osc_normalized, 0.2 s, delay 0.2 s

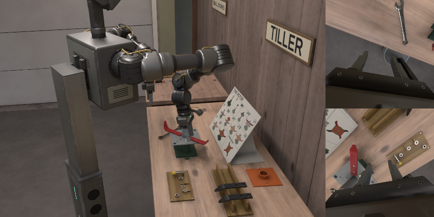R 366 -238 1014, 12 -16 -98, -80 -60 0, 46. L 441 261 1021, 0 0 -100, -35 -93 0, 64. Base. Camera -485 -1333 1808, 49 77 -42, 83 -55 -4

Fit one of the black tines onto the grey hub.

[0.014, -0.341, -0.067, 0.000, -0.001, 0.147, 0.16, 0.000, -0.002, 0.000, 0.000, 0.000, 0.000, -0.17, 0.000, 0.000, 0.000]
